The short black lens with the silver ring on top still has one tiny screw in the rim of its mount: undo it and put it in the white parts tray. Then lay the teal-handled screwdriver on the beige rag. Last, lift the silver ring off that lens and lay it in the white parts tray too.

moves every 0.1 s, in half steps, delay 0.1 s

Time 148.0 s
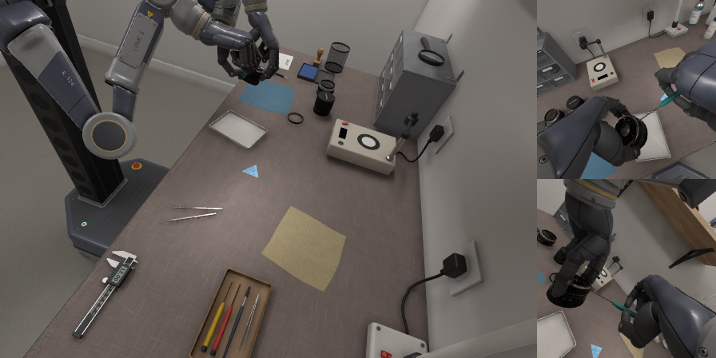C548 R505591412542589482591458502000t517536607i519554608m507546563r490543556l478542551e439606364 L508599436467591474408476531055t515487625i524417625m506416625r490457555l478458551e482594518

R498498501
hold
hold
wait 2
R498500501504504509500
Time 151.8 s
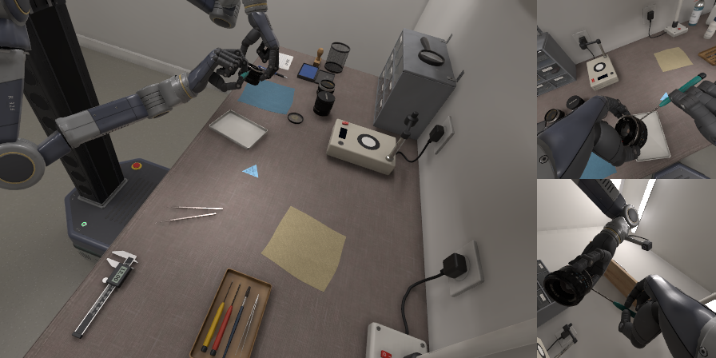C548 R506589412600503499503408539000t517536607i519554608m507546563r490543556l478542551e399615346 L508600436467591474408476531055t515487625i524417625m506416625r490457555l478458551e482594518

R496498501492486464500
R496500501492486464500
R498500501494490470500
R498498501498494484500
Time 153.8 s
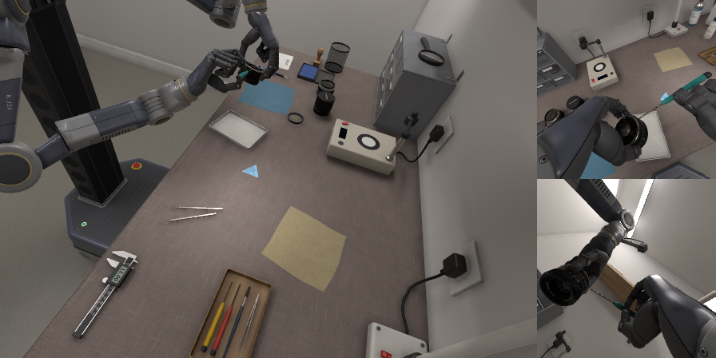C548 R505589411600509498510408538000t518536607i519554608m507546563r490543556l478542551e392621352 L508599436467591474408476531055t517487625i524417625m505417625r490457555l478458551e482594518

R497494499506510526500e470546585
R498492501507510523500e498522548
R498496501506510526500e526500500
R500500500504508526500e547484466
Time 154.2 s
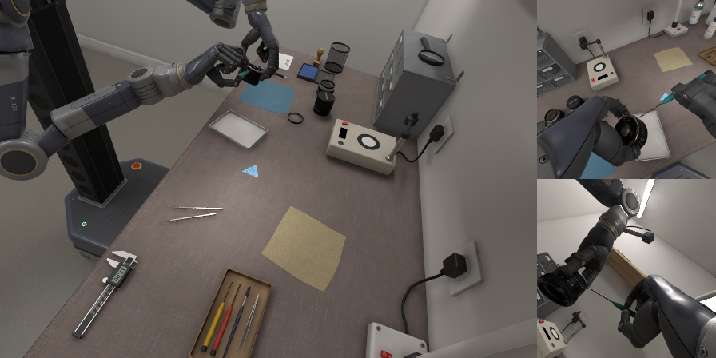C548 R505588411595529491530410531000t518536607i519554608m507546563r490543556l478542551e391626363 L508599437467591474408476531055t515487625i524417625m506416625r490457555l478458551e482594518

R500502500504508526500e558478462
R498500501506510526500
R498498501506510526500
R500498500506510526500
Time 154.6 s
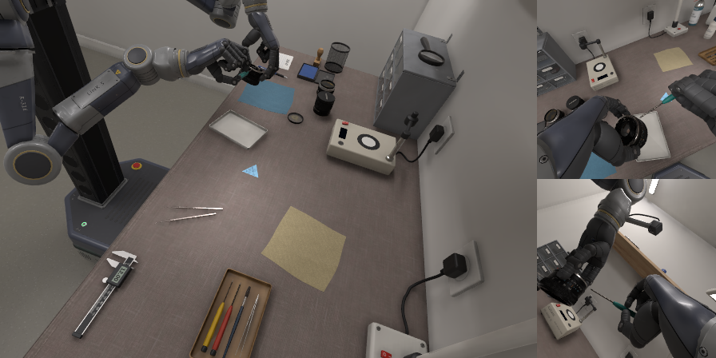C548 R505589410587548487550417525000t518536607i519554608m507546563r490543556l478542551e403623358 L508599436467591474408476531055t515487625i524417625m506416625r490457555l478458551e482594518

R502498499508514536500e589472497
R504498499512518551500
R503498501514520557500
R499498503513520553500
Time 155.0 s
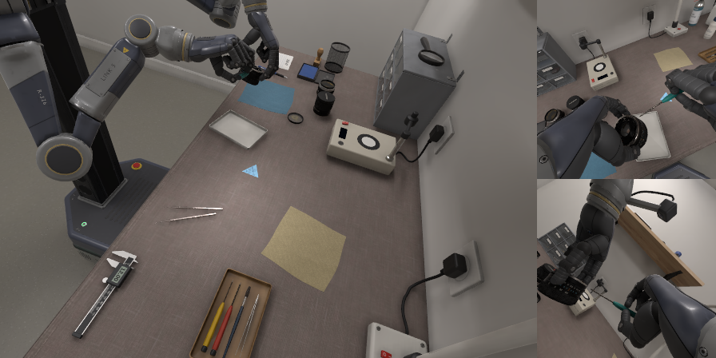C548 R506590410566573482575435513000t518536607i519554608m507546563r490543556l478542551e426614360 L508599436467591474408476531055t515487625i524417625m506416625r490457555l478458551e482594518

R499498503512516545500
R497498503506510526500
R496500501501504508500
R498500501
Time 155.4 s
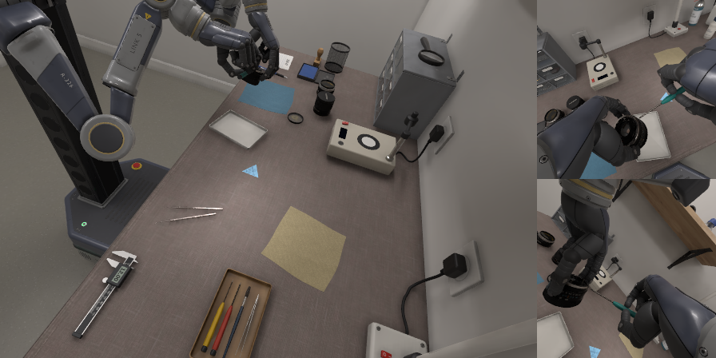C548 R505590411542589482590457501000t518536607i519554608m507546563r490543556l478542551e438607365 L508599437467591474408476531055t515487625i524417625m506416625r490457555l478458551e482594518

R498500501
R498500501
hold
hold
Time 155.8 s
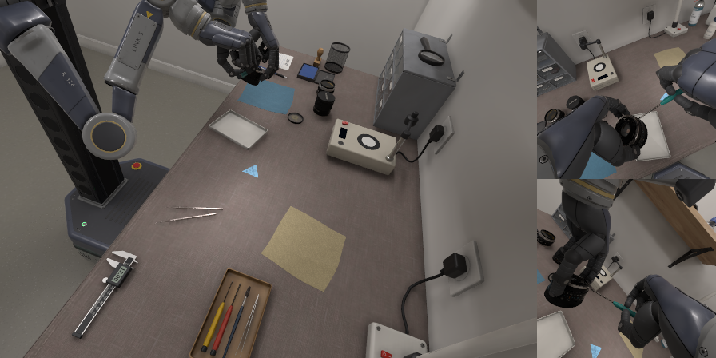C548 R505590411542589482590457501000t518536607i519554608m507546563r490543556l478542551e438607365 L508599436467591474408476531055t515487625i524417625m506416625r490457555l478458551e482594518

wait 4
R496500500
R493500499500498500500
hold
R496500500503498501500
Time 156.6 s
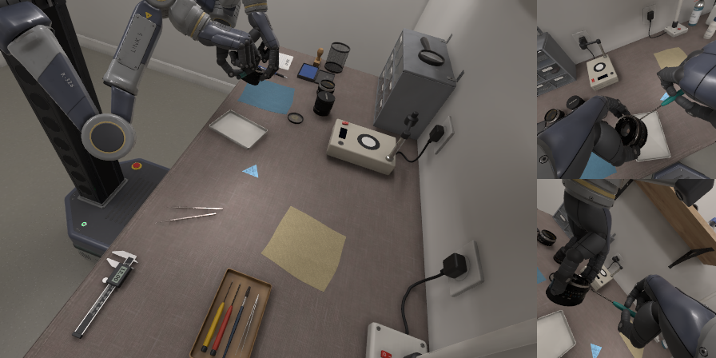C548 R504591411542589482590457502000t518536607i519554608m507546563r490543556l478542551e438608364 L508599436467591474408476531055t515487625i524417625m506416625r490457555l478458551e482594518

R496500501
hold
R498498501
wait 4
Lt504458487
hold
hold
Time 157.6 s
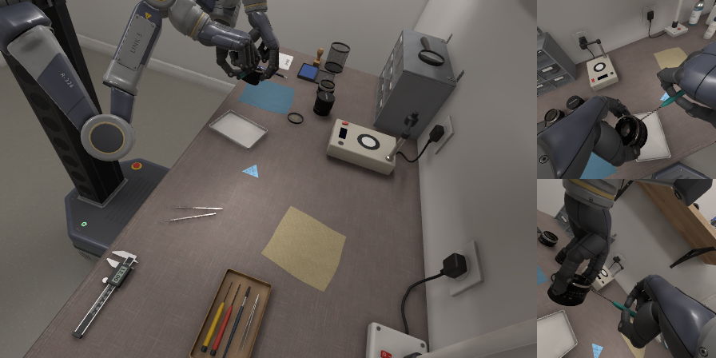C548 R504591411542589483591458502000t518536607i519554608m507546563r490543556l478542551e437608364 L508599436467591474408476531055t515487625i524417625m506416625r490457555l478458551e482594518

hold
R498498501
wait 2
R498500501
hold
R496500501
hold
R498498501
R499498503
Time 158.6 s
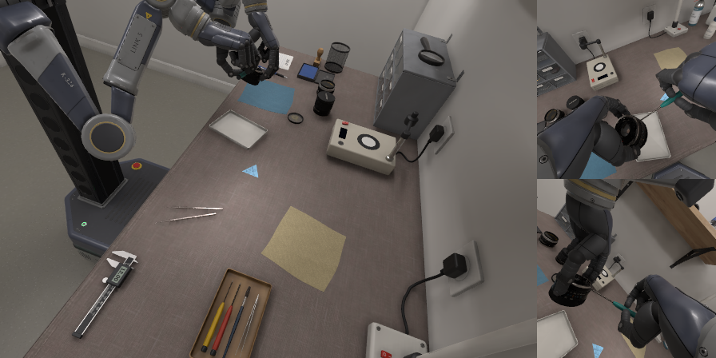C548 R505591412542589483591458502000t518536607i519554608m507546563r490543556l478542551e438608365 L508599436467591474408476531055t515487625i524417625m506416625r490457555l478458551e482594518

hold
R498500501
hold
hold
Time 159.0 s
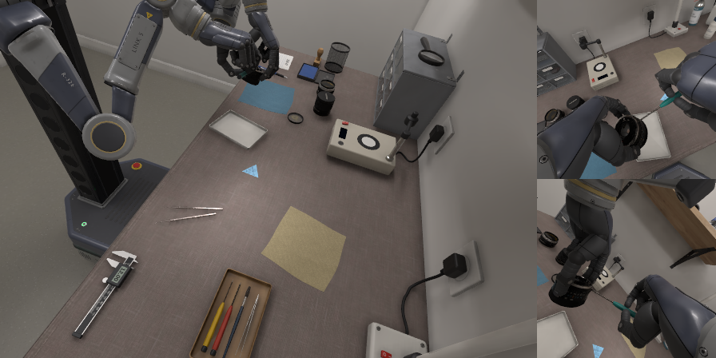C548 R505591412542589483591458502000t518536607i519554608m507546563r490543556l478542551e438608365 L508599437467591474408476531055t515487625i524417625m506416625r490457555l478458551e482594518

hold
hold
hold
R496500501496494484500
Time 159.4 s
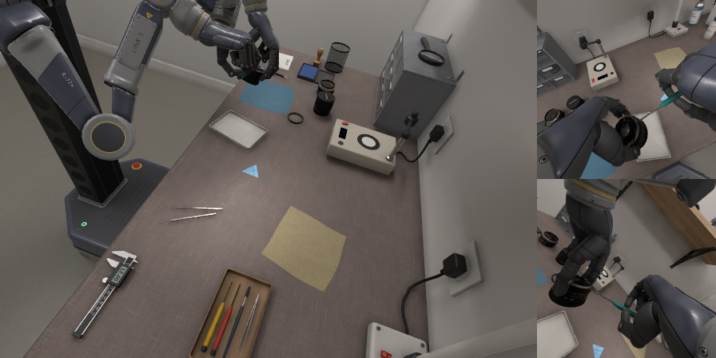C548 R505591412542589483591458502000t518536607i519554608m507546563r490543556l478542551e438608365 L508599437467591474408476531055t515487625i524417625m506416625r490457555l478458551e482594518

R494500500492488469500
R494500500492488464500
R494500500492488464500
R496502500492486464500
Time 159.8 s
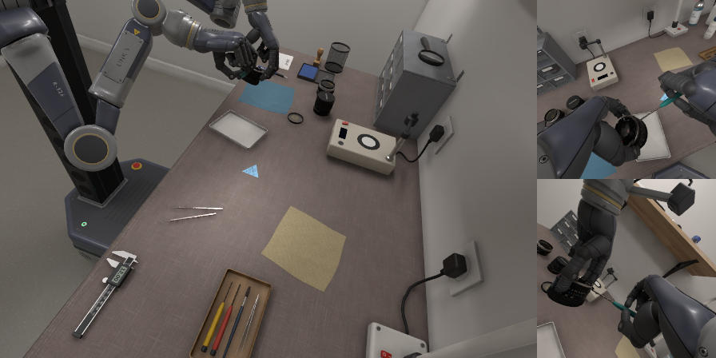C548 R505591412564575483577437513000t518536607i519554608m507546563r490543556l478542551e424617362 L508599436467591474408476531055t515487625i524417625m506416625r490457555l478458551e482594518

R496502500492486464500
R496500500492488464500e409536504
R496500501492488464500
R496502501490486465500
